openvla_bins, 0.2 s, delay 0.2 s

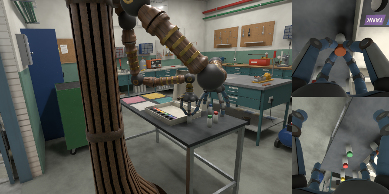R 444 65 1149, 5 97 25, -17 -24 96, 195, tips 0 -110 179, 109 0 179, 0 109 179, -109 0 179. L 348 130 1391, 5 96 26, -96 -2 28, 25, tips 0 23 179, 23 0 179, 0 -22 179, -22 0 178. Base. Camera 590, -5 -97 -26

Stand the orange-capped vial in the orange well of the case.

128 128 128 128 128 128 255 128 128 128 128 128 128 128 128 128 128 128 128 125 103 123 128 128 128 13 128 127 127 127 128 127 128 130 127 128 128 128 128 128 128
